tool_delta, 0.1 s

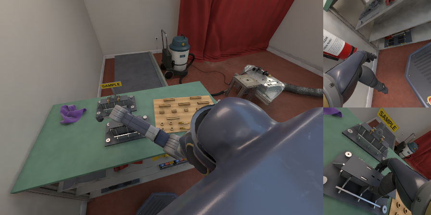R -237 633 449, 2 100 0, -26 0 97, 52, tips 15 13 124, 24 80 125, 7 80 126, -10 42 56, -22 42 51. L -234 989 -228, 0 100 0, 70 0 -71, 96, tips 15 12 123, 21 -106 124, 4 -106 125, -13 -107 122, -28 -104 102. Base. Head -45 48. Camera 1605, 0 74 67, 100 0 0

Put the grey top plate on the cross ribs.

R500500503500500500485t502530494i499485498m499484496r500500500l500500500 L500500500
